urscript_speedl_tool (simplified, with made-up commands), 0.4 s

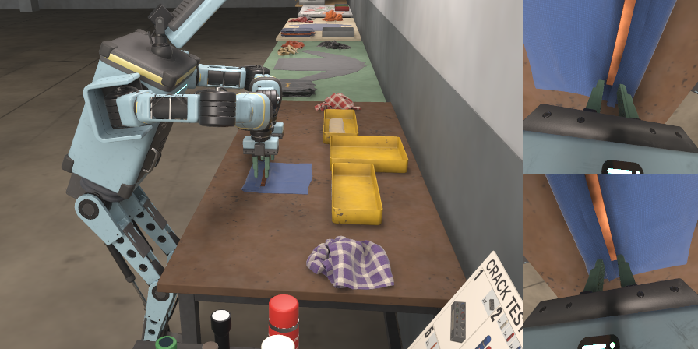R -10 658 1673, 0 100 0, 99 0 -13, 24. L 12 656 1835, 1 100 0, -99 1 12, 25. Base. Camera 701, -1 37 93, 100 1 0

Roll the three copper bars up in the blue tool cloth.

right: speedl(in_tool([0.002, -0.009, 0.022, 0.00, 0.00, 0.00]), a=5)
right: rq_move(199)
left: speedl(in_tool([0.001, 0.011, 0.022, 0.00, 0.00, 0.00]), a=5)
left: rq_move(197)
set_base([0.000, 0.000, 0.000])
